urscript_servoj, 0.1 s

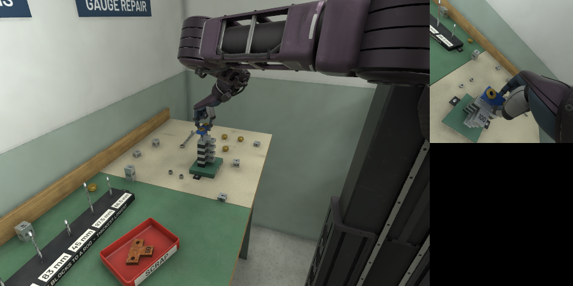R joints 105 108 98 80 -52 -77 -111, -277 -537 1010, 0 0 -100, 1 -100 0, 12, tips 13 22 104, 12 55 106, 6 38 53, -8 34 48, -18 34 44. Torso joints 816. Base. Camera 413 -270 1344, -84 -28 -47, -32 95 2
servoj([1.8297, 1.8859, 1.7151, 1.4007, -0.9020, -1.3516, -1.9414])
rq_move(217)
set_thumb([0.013, 0.022, 0.104])
set_index([0.012, 0.055, 0.106])
set_middle([0.006, 0.038, 0.053])
set_ring([-0.008, 0.034, 0.048])
set_little([-0.018, 0.034, 0.044])
set_torso([0.816])
set_base([0.000, 0.000, 0.0000])

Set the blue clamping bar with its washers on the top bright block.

servoj([1.8372, 1.8907, 1.7172, 1.3944, -0.9010, -1.3438, -1.9465])
rq_move(255)
set_thumb([0.014, 0.036, 0.100])
set_index([0.015, 0.041, 0.101])
set_middle([0.006, 0.037, 0.053])
set_ring([-0.008, 0.034, 0.049])
set_base([0.000, 0.000, 0.0002])
